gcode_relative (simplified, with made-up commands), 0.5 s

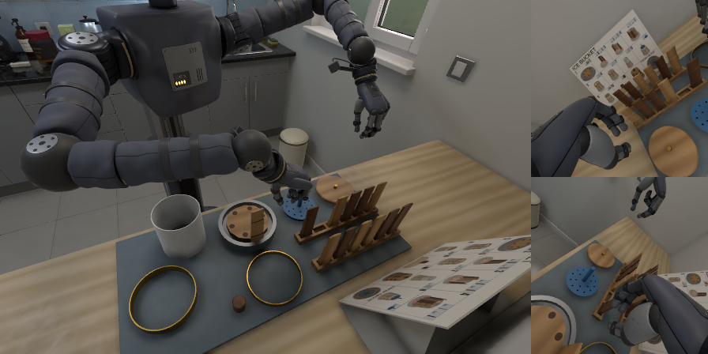R 560 -35 1079, 0 2 -100, 27 96 2, 17, tips 15 31 124, 24 63 125, 7 63 125, -10 40 66, -21 39 60. L 569 293 1143, 0 0 -100, -94 35 0, 17, tips 15 -31 124, 24 -63 126, 6 -63 126, -10 -40 66, -22 -39 60. Base. Camera 802 -388 1530, -50 55 -67, 72 70 5

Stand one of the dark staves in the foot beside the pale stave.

T1 G91 G1 X20.3 Y27.2 Z3.7 A-0.4 B0.2 C-39.1 S16.8
T2 G91 G1 X0.0 Y0.0 Z0.0 A0.0 B0.0 C0.0 S17.3
